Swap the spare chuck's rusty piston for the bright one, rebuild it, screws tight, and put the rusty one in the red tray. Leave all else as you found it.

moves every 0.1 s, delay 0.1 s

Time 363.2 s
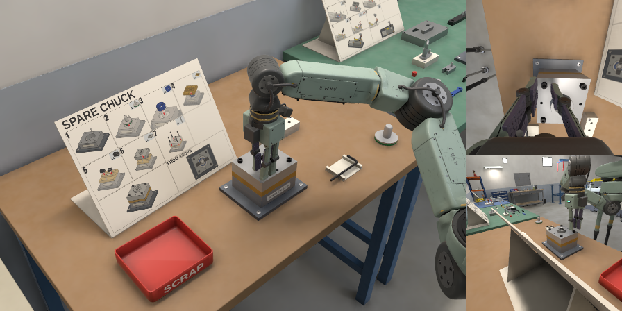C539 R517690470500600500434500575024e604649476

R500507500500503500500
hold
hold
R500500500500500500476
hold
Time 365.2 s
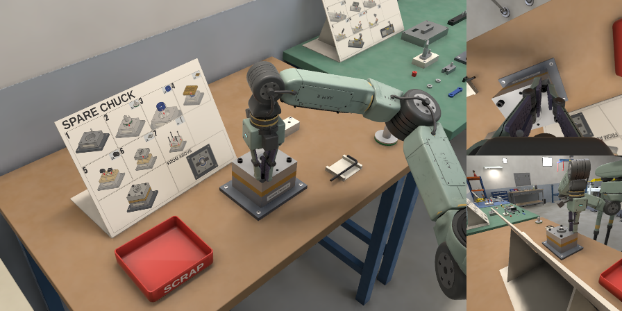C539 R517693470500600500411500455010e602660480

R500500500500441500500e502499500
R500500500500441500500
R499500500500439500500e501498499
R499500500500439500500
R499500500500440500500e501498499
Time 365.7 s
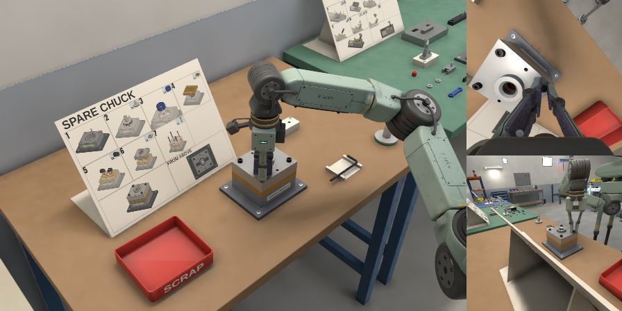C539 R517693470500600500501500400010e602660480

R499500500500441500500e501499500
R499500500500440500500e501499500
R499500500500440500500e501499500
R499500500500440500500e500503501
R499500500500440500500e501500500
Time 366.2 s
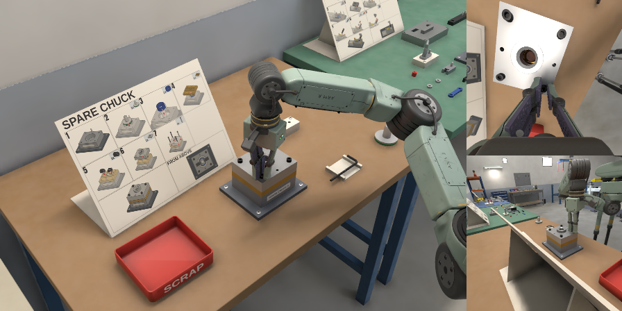C539 R517693470500600501590500456010e602660480

R499500499499439500500e500498499
R499500499500440500500e501495498
R499500499500441500500
R499500499500445500511e500497499
R499500499500464500500
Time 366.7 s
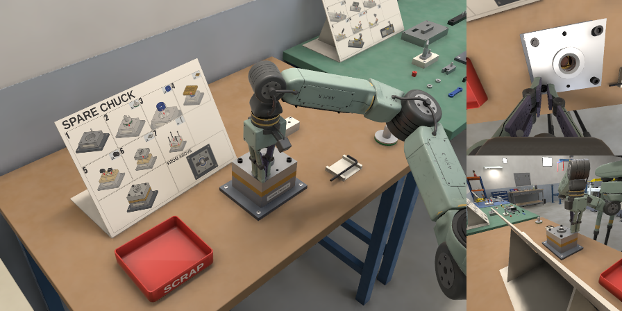C539 R517693470500600500579500561010e603660480

hold
hold
R501500500500504499500
R501500500500525500500e503489496
R500500500500547500500
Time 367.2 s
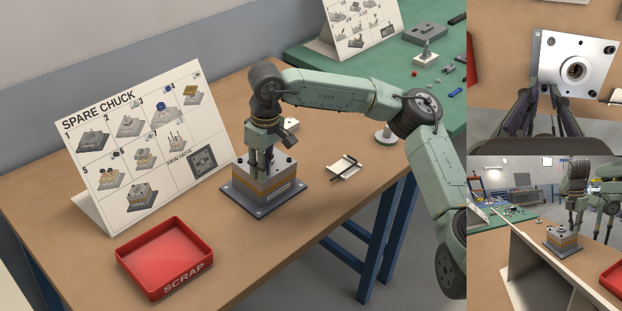C539 R517693470500600500569500573021e603659480

R500500500499558500500
R500500499499560501500
R500500500500559500500e503492497
R500499500500560500500e501495498
R499500500500560500500e500500500
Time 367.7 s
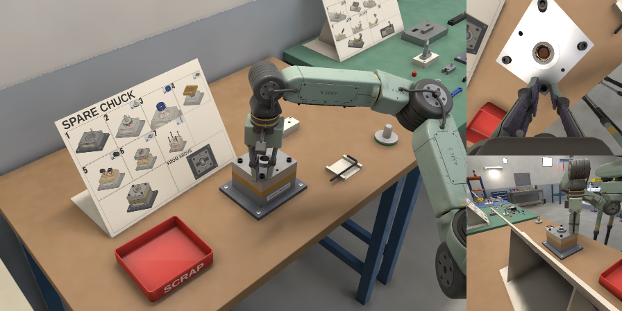C539 R517693470500600500596500474021e605651476

R500500500500560500500e500501500
R500500500500558500500e500502501
R500500500500560500500e501499500
R499500499500559501500e500500500
R500500500500560500500e500503501
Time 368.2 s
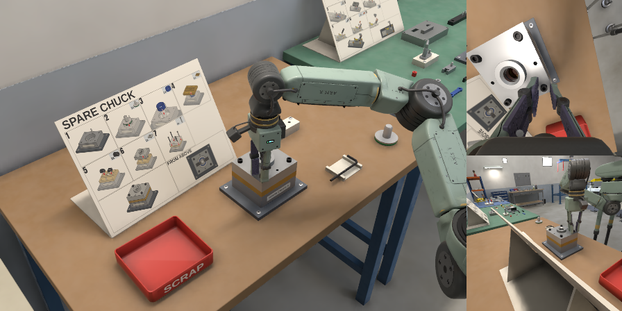C539 R517693470500600500519500402021e605651476

R500500500500560500500e500501500
R499500500500559500500e500500500
R500500500500559500500e500498499
R500500501500559500500e500500500
R500500501500559500500e501499500
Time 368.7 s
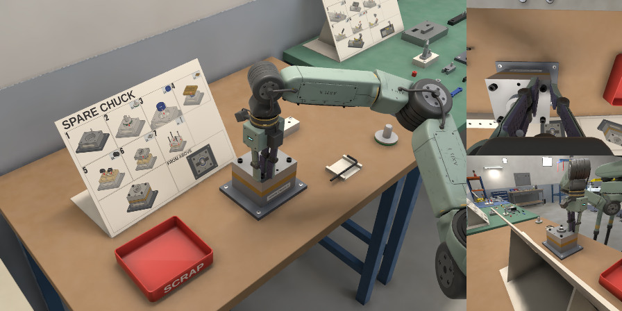C539 R517693470500600500420500440021e605651476

R500500500500560500500e499502501
R500500500500559500500e501499499
R500500500500559500500e500501500
R500500501500559500500e501497499
R500500500500555500500
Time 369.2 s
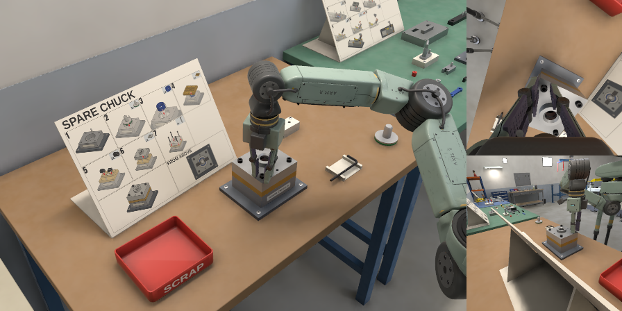C539 R517693470500600500411500546021e605651476

R500500500500536500500
hold
hold
hold
R500499500500500500479
hold
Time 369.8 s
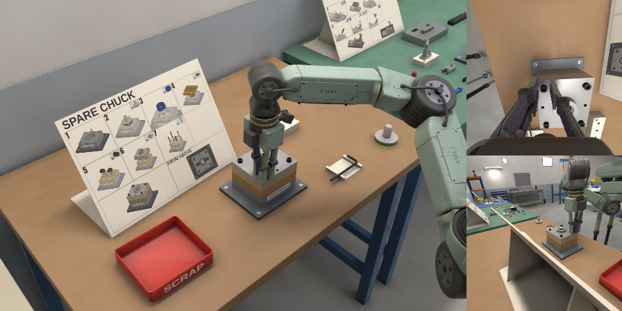C539 R517693470500600500438500579021e606647475

R500500500
hold
hold
hold
hold
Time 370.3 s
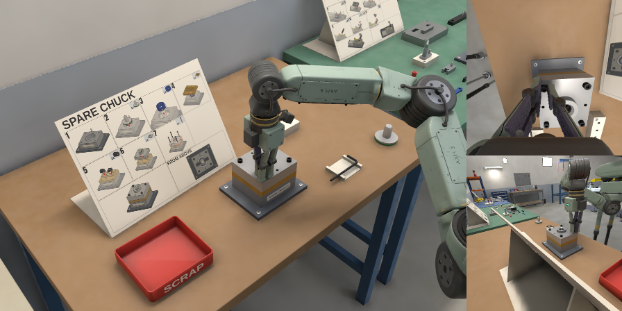C539 R517693470500600500438500579011e606647475

hold
R500500500500496500500
R500500500500475500500
R500500500500453500500
R500500500500442500500e495522510
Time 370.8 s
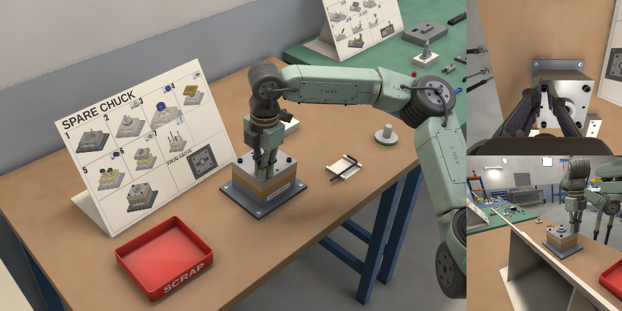C539 R517693470500600500427500568010e605649475

R500500500500441500500
R500500500500440500500
R499500500500441500500
R499500500500440500500e497512504
R499500500500440500500e499503501
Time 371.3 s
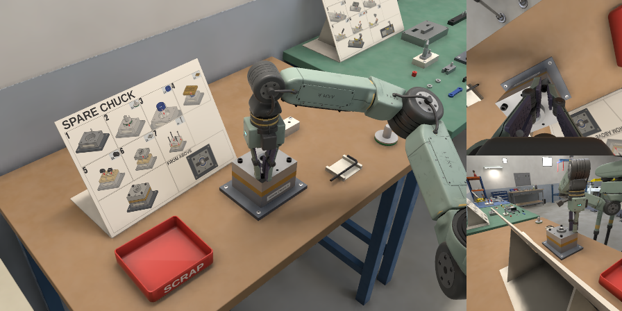C539 R517692470500600500406500466010e602659480

R499500500500441500500
R499500500500440501500e502497499
R499500500500441501500
R499500500500440500500e501498499
R499500500500440500500
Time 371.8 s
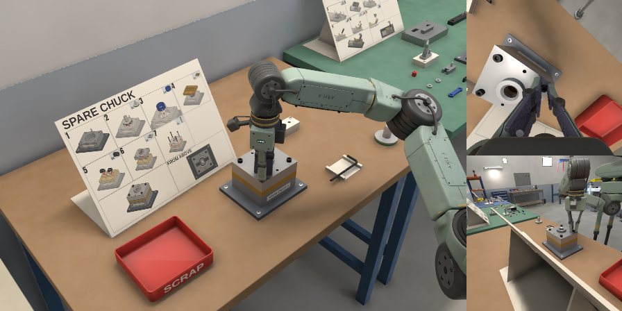C539 R517692470500600500490500401010e602660480

R499500499500441501500e502496499
R499500499500441501500
R499500499500439500500e501497499
R500500499500441500500e501497499
R500500499500440500500e500500500
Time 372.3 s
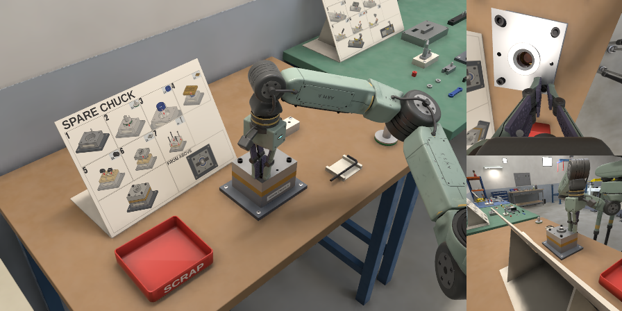C539 R517692470500600500585500447010e602660480

R500500499500441500500e500499500
R500500499500441500500
R500500499500440500500e501500500
R500500499500443500511e500498499
R500500499500465500500
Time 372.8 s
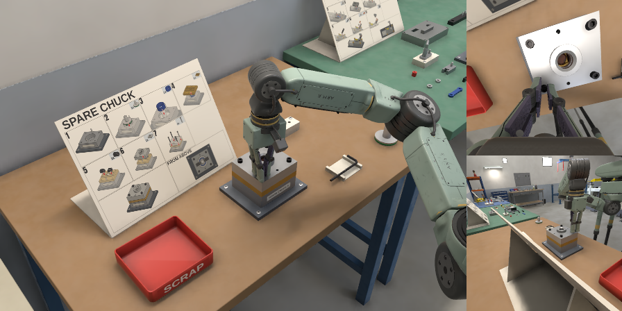C539 R517692470500600500585500553010e602660480

R500500500500487500500
hold
R500500500500504500500
R500500500500525500500
R500500500500547500500
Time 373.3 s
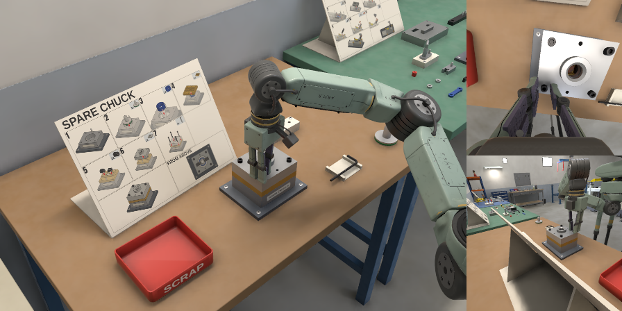C539 R517692470499600500566500575021e602660480

R500500500500558500500
R500500499499559500500
R500500499499559500500
R500500500500559500500e504490496
R500500500500559500500e503493497
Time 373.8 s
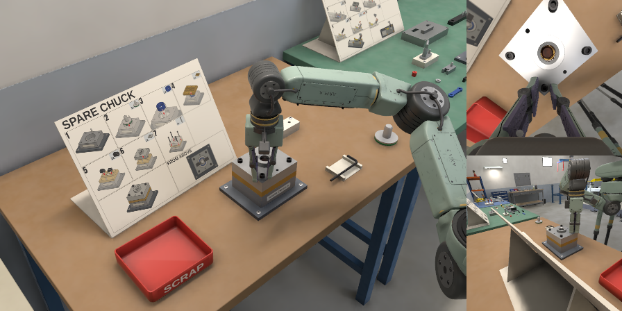C539 R517692470500600500599500484021e605652477

R500500500500559500500e501500500
R500500500500560500500e501500500
R500500500500559501500e500502501
R500499500500561500500e501499499
R500500500500560500500e499501500
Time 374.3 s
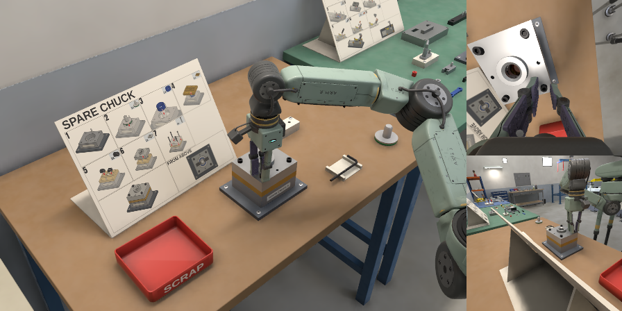C539 R517692470500600500530500404021e605651477

R499500500500560500500e500498499
R499500500500560500500e500501501
R500500500500559500500e500502501
R500500500500559500500e500501500
R500500501500560500500e501500500
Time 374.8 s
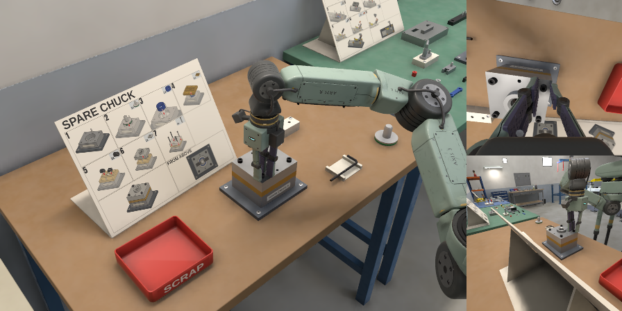C539 R517692470500600500427500431021e605651476

R500500501500560500500e501499500
R500500500500559500500e501499500
R500500500500561500500e501499499
R500500500500559500500e501499499
R500500501500556500500e500500500
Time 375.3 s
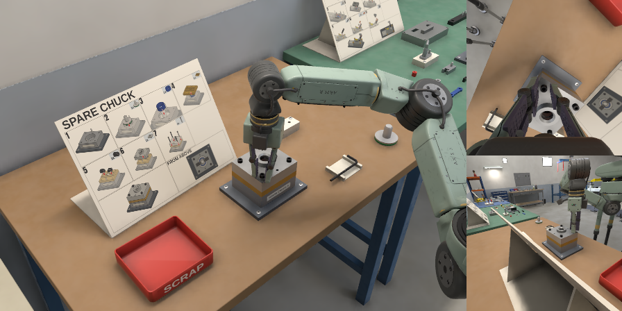C539 R517692470500600500407500536021e605650476

R500500500500534500500
R500500500500512500500
hold
hold
hold
R500500500500500500479
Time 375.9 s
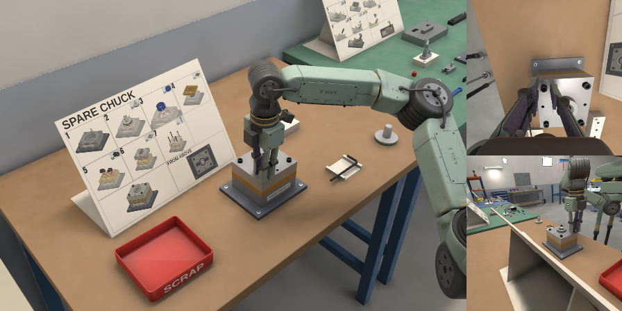C539 R517692470500600500438500579021e605650476

hold
hold
hold
hold
hold
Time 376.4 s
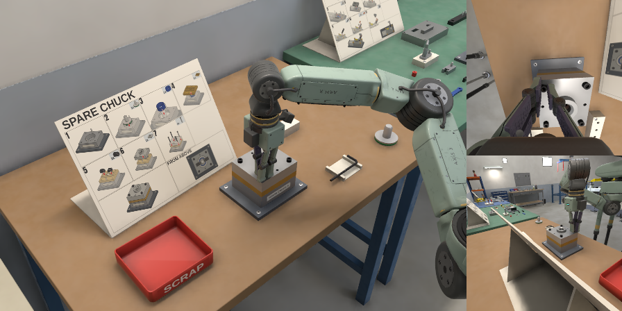C539 R517692470500600500438500579010e605650476

hold
hold
R500500500500496500500
R500500499500476500500
R500500499500453500500
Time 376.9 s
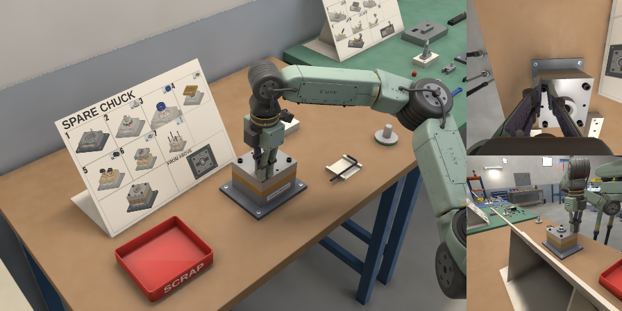C539 R517692470500600500433500574010e605650476

R500500499500442500500
R500500499500441500500e494521508
R500500499500441500500
R500500499500440500500e498508503
R500500499500440500500e499502501
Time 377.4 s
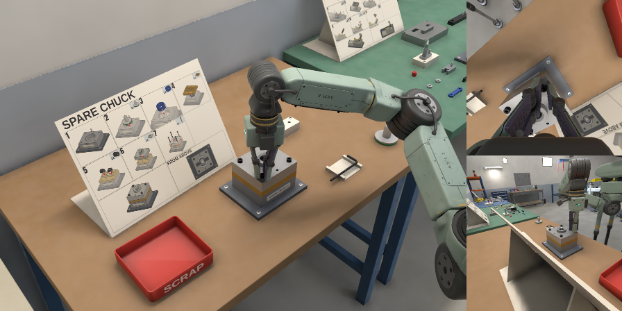C539 R517692470500600500403500477010e602659480

R500500500500440500500e500499500
R500500500500440500500e500500500
R500500500500441500500e499501500
R500500500500441500500e500498499
R500500500500440500500
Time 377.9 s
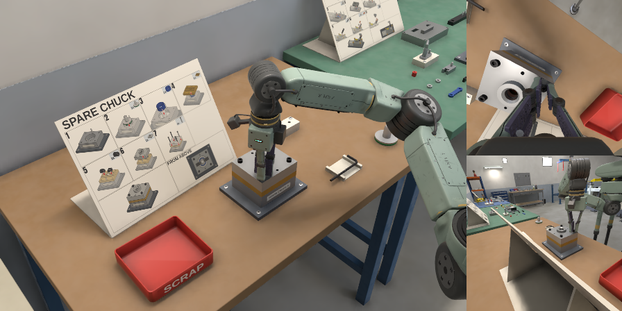C539 R517692470500600500478500402010e602660480

R500500500500440500500e500499500
R500500500500441500500
R500500500501440500500e500498499
R499500500500440500500e500498499
R499500500500441500500e500500500
